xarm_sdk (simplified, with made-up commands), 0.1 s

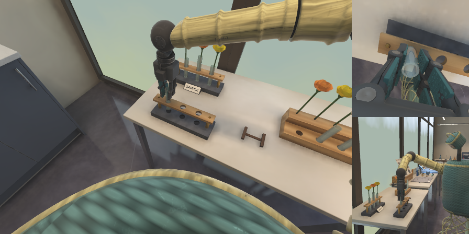R 551 261 152, 0 0 -100, -8 -100 0, 21. Camera 118 30 601, 57 25 -78, 41 -91 0
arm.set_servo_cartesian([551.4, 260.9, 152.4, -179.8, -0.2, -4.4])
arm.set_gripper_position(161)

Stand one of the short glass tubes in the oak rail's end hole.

arm.set_servo_cartesian([551.5, 260.8, 132.3, -179.9, 0.0, -4.4])
arm.set_gripper_position(0)
